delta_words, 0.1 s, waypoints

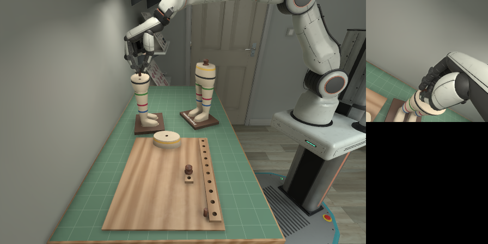R -173 190 764, -7 100 -2, -100 -7 2, 0, tips 22 56 176, 34 77 178, 9 76 177, -14 60 80, -31 60 72. Base. Camera 492, 0 50 87, 100 -1 0

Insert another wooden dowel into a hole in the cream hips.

R left 10 down 4 away 34 cw 1t501508497i499495498m500497498r500500500l501499501 B500499500
